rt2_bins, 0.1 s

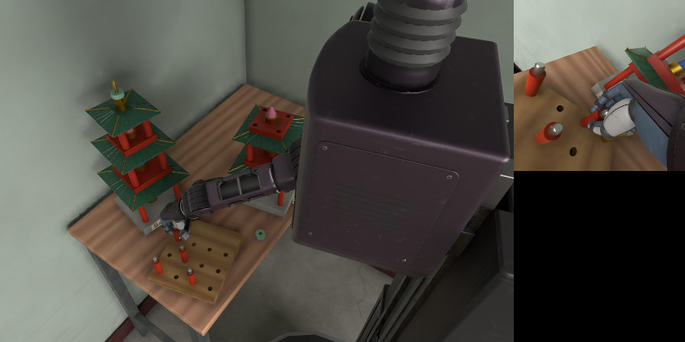R 461 -149 844, 0 0 -100, 99 -12 0, 10, tips 13 28 104, 20 50 105, 5 51 105, -8 34 53, -18 33 48. Base. Camera 69 319 1703, 23 -64 -74, -94 -33 0

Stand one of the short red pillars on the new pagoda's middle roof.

0 129 128 130 128 128 128 255 128 128 128 128 127 128 128 126 127 128 128 127 128 129 127 128 128 128
